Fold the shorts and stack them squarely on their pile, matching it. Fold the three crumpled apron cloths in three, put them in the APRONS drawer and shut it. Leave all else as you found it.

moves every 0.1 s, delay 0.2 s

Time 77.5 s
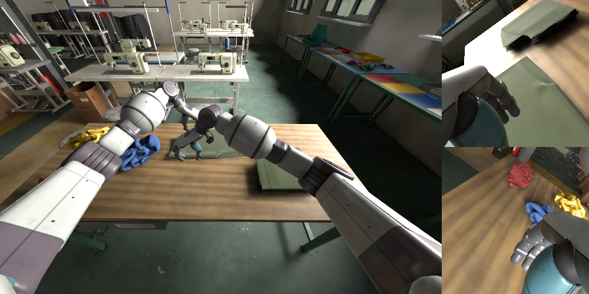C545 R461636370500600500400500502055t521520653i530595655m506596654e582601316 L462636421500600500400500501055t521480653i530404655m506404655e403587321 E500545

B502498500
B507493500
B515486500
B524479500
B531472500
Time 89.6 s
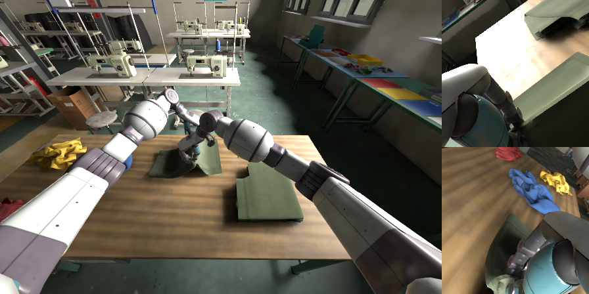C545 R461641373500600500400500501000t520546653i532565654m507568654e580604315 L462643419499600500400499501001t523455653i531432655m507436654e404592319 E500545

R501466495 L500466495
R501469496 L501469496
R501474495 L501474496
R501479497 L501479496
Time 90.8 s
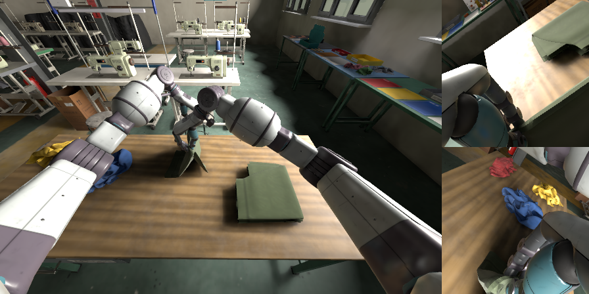C545 R462617370500600499400500501000t520546653i532565654m507568654e582594320 L463619416500600500400500501001t523456653i531432655m507436654e398584320 E500545

R501477495 L501477495
R501474493 L502474493
R501471491 L502471490
R502471489 L501469488
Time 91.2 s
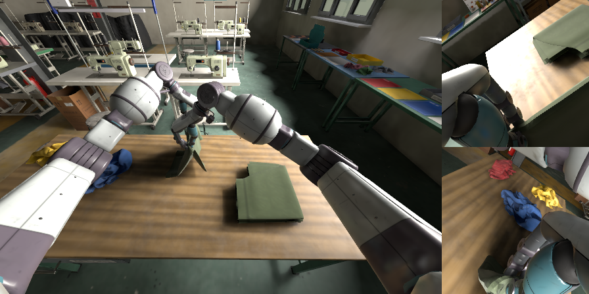C545 R462612369500600499400500501000t520546653i532565654m507568654e582592321 L463613415500600500400500501001t523456653i531432655m507436654e398582320 E500545

R502474486500500499500 L501474486
R501479484 L501479485
R501486483 L502487484e489499495
R502492483e507497499 L502492482e487502493
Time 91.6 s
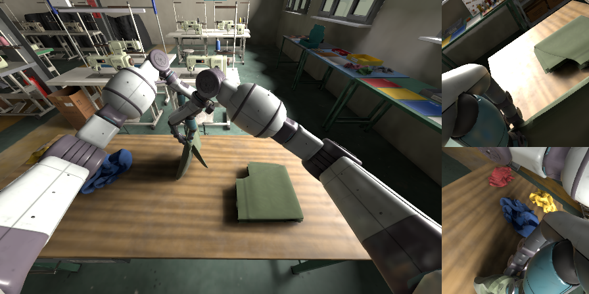C545 R463600364500600500400500501000t520546653i532565654m507568654e583587323 L463601411500600500400500501001t523456653i531432655m507436654e394580320 E500545

R502496479 L502496479e486506490
R502497475 L502498475e485508487
R502498470 L502499470
R502497467 L501498468
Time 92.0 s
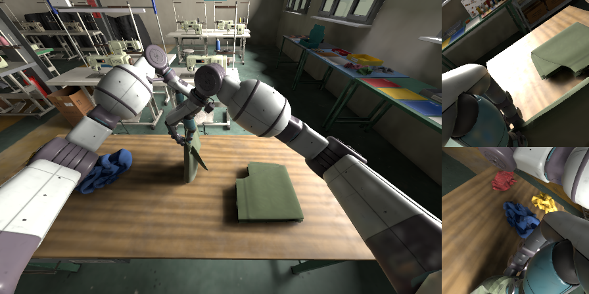C545 R464596357501600500400501501000t520546653i532565654m507568654e586586323 L464597403500600500400500501001t523456653i531432655m507436654e389580317 E500545

R502499466 L501499466
R502500466 L502500466
R503500468 L503500468
R503499469 L503500470
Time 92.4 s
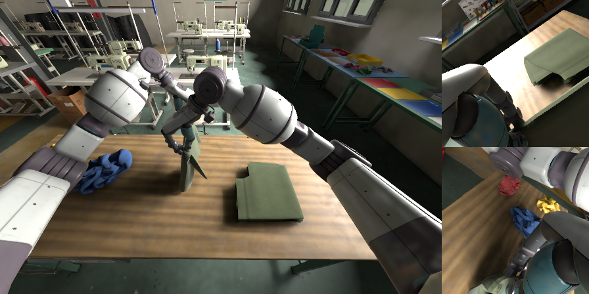C545 R464595342500600500400500501000t520546653i532565654m507568654e590589321 L465596389499600500400499501001t523456653i531432655m507436654e381585309 E500545

R505500472 L504501473
R507502475 L506503475
R511508476 L511507476
R516512477 L516512478
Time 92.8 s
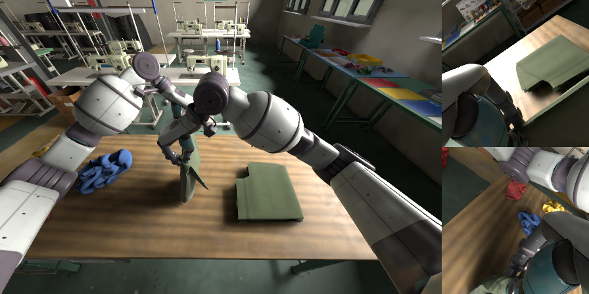C545 R466595331500600500400500501000t520546653i532565654m507568654e591590319 L466596378499600500400499501001t523456653i531432655m507436654e377588305 E500545

R520516480 L520517480
R523517484 L523517484500500499500
R523517490 L523517490
R523516495 L523516496
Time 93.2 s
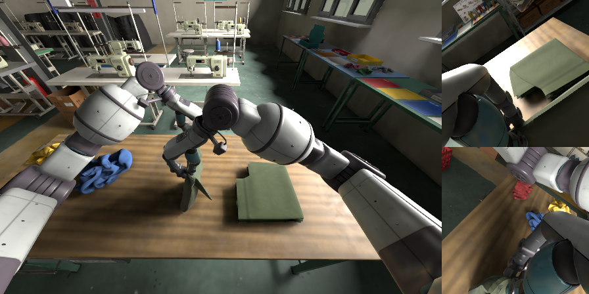C545 R471599322500600500400500501000t520546653i532565654m507568654e599594314 L472601369500600500400500501001t523456653i531432655m507436654e376592302 E500545

R523516499 L523517499
R524517500 L524518500
R525517500 L525517500
R526516499 L527516500e515506507
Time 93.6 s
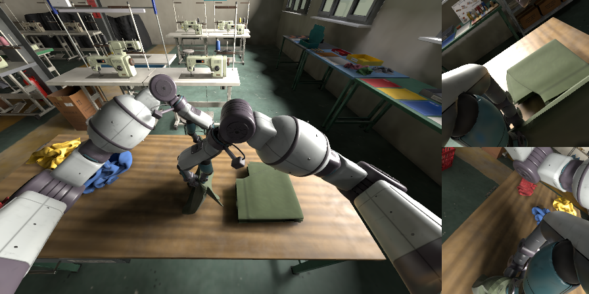C545 R482607319500600500400500501000t520546653i532565654m507568654e612598304 L482609366500600500400500501001t523455653i531432655m507436654e381598302 E500545

R528513500 L527513500
R528511500 L527510500
R528507500 L528506500
R528505499500500501500 L528504500501500501500
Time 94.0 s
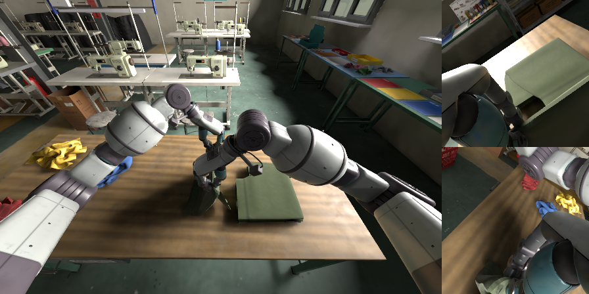C545 R492613319500600500400500501000t520546653i532565654m507568654e620598297 L492615365500600499400500501001t523455653i531432655m507436654e386600305 E500545

R529502500 L528502500501500502500
R530502500500500502500 L529502500501500502500
R530501500 L531502500500500502500
R530501500500500502500e529486474 L531501500500500502500
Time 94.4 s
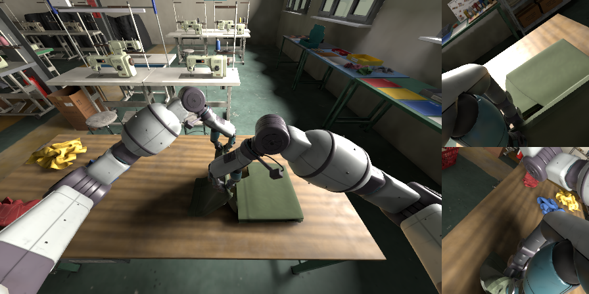C545 R503615319499600500400499501000t520546653i532565654m507568654e631596287 L504617365499600500400499501001t523455653i531432655m507436654e394601309 E500545

R531501500 L531500500500500502500
R531501500499500502500 L530500500501500502500
R531501499499500502500 L530501500
R531501499500500502500 L530501500501500501500
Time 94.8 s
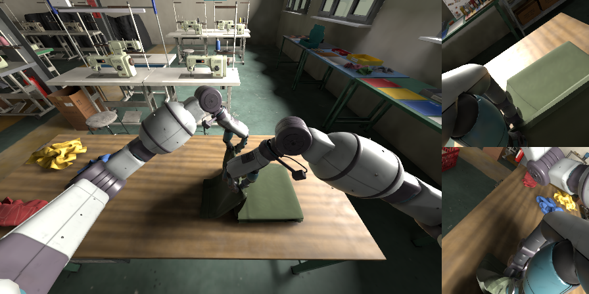C545 R516616319496600500400496501000t520546653i532565654m507568654e642591276 L516617365496600500400496501001t523456653i531432655m507436654e405601314 E500545

R530501500 L530501500500500502500
R529501500500500501500 L530501500
R529502500500500502500 L529502500501500502500
R529503500499500503500 L528503500501500503500
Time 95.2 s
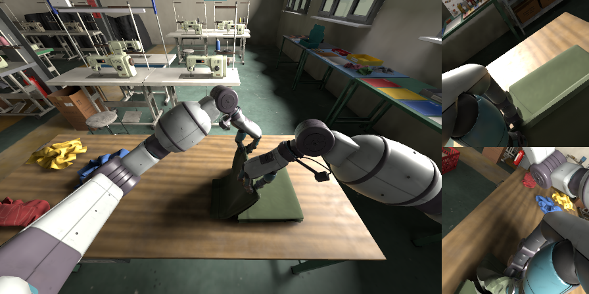C545 R528616319494600500400494501000t520546653i532565654m507568654e652585265 L528618365493600500400493501001t523456653i531432655m507436654e415600318 E500545

R528506499499500504500 L528505500501500504500
R527509500500500505500 L527508500500500505500
R527513500500500505500 L527512500500500505500
R527515500500500505500 L527514501501500505500
